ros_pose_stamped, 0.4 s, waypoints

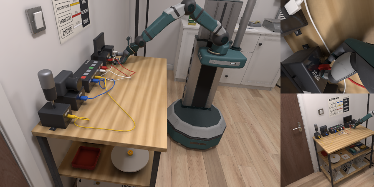R 276 -737 37, 38 -92 -6, -13 1 -99, 2, tips 14 33 124, 17 56 124, 7 44 66. Base. Camera 1381 -427 525, -83 -7 -55, -11 99 5
pose: {position: {x: 0.2756, y: -0.7370, z: 0.0371}, orientation: {x: -0.183, y: 0.705, z: -0.679, w: 0.093}}
gripper: {position: 0.0020}
thumb: {thumb_x: 0.0139, thumb_y: 0.0327, thumb_z: 0.1240}
index: {index_x: 0.0166, index_y: 0.0557, index_z: 0.1244}
middle: {middle_x: 0.0065, middle_y: 0.0439, middle_z: 0.0659}
base: {forward: 0.0000, left: 0.0000, turn_left: 0.000}

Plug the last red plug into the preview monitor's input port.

pose: {position: {x: 0.2745, y: -0.7403, z: 0.0311}, orientation: {x: -0.182, y: 0.703, z: -0.681, w: 0.093}}
gripper: {position: 0.0152}
thumb: {thumb_x: 0.0154, thumb_y: 0.0269, thumb_z: 0.1243}
index: {index_x: 0.0140, index_y: 0.0703, index_z: 0.1254}
middle: {middle_x: 0.0063, middle_y: 0.0438, middle_z: 0.0758}
